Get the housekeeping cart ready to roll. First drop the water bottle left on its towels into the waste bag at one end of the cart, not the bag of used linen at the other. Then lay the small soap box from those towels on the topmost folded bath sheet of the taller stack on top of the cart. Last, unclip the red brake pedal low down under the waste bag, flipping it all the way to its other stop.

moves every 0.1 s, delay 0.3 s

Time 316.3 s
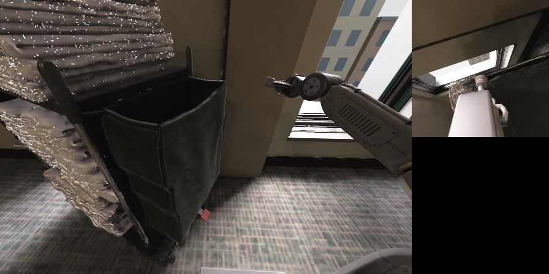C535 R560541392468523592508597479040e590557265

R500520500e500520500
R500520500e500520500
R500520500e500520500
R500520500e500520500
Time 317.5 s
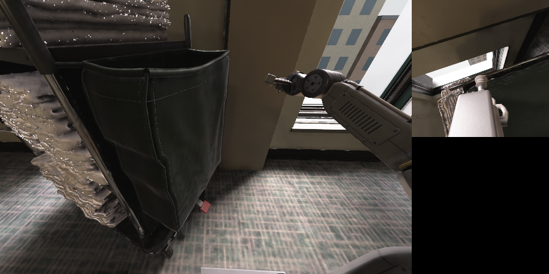C535 R560539392468523592507597479040e590558266

hold
R500500499
R499499497500500499500
R498497494501499498500e496496494
R496494490501499497500e494493490
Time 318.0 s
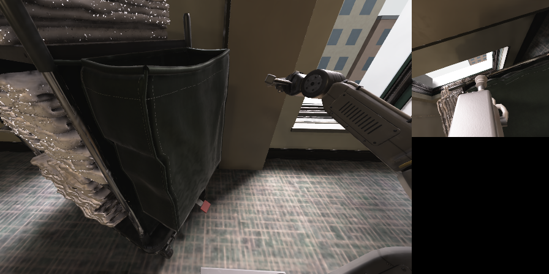C535 R560539392468523592508597479040e590558266

R494492487501499495500e491491487
R492492485501498494500e488490485
R489493483500498493500e485489483
R485495482500497492500e481487482
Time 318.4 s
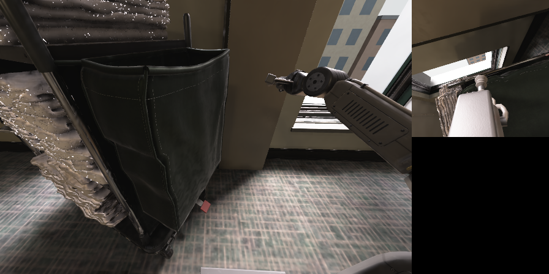C535 R558537389468523592511597480040e588556263

R482498483500497491500e477486482
R480502485499497490500e473486483
R478507487498496490500e470485486
R476513491497495490500e467486489
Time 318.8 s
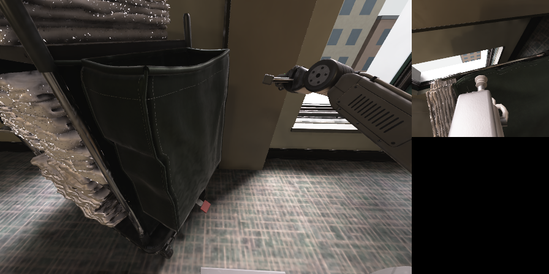C535 R553534381467526591523595481040e581551255

R476520496496495490500e464487494
R478528501495496491500e463488499
R481535505494496492500e462489504
R485542509493496493500e463491511
